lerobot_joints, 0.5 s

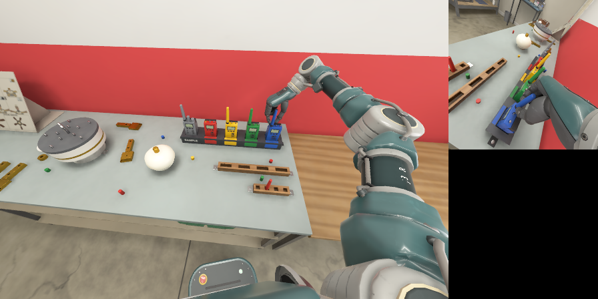R joints 85 46 -81 46 121 -93 -78, 605 -310 955, -15 2 -99, 14 99 0, 5, tips 15 33 124, 16 62 125, 7 43 74, -10 40 66, -22 39 59. Torso joints 661. Base. Head -9 50. Camera 130 -17 1378, 63 -10 -77, -16 -99 0
{"j1.pos": 85.2, "j2.pos": 45.6, "j3.pos": -81.4, "j4.pos": 45.9, "j5.pos": 121.3, "j6.pos": -93.2, "j7.pos": -77.7, "grip.pos": 5, "thumb_x.pos": 15.2, "thumb_y.pos": 33.1, "thumb_z.pos": 124.3, "index_x.pos": 15.6, "index_y.pos": 62.2, "index_z.pos": 125.2, "middle_x.pos": 6.6, "middle_y.pos": 43.0, "middle_z.pos": 73.8, "ring_x.pos": -10.1, "ring_y.pos": 40.4, "ring_z.pos": 66.1, "little_x.pos": -21.7, "little_y.pos": 38.9, "little_z.pos": 59.5, "t1.pos": 661.0, "forward.pos": 0.0, "left.pos": 0.0, "turn_left.pos": 0.0, "pan.pos": -9.2, "tilt.pos": 50.1}

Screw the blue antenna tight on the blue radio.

{"j1.pos": 84.8, "j2.pos": 54.6, "j3.pos": -83.4, "j4.pos": 60.5, "j5.pos": 121.5, "j6.pos": -77.2, "j7.pos": -57.8, "grip.pos": 0, "thumb_x.pos": 16.0, "thumb_y.pos": 44.4, "thumb_z.pos": 121.8, "index_x.pos": 16.8, "index_y.pos": 51.7, "index_z.pos": 122.6, "middle_x.pos": 6.6, "middle_y.pos": 43.1, "middle_z.pos": 71.9, "ring_x.pos": -10.1, "ring_y.pos": 40.4, "ring_z.pos": 64.1, "little_x.pos": -20.7, "little_y.pos": 38.9, "little_z.pos": 57.5, "t1.pos": 661.9, "forward.pos": 0.1, "left.pos": 0.0, "turn_left.pos": 0.0, "pan.pos": -9.2, "tilt.pos": 50.1}
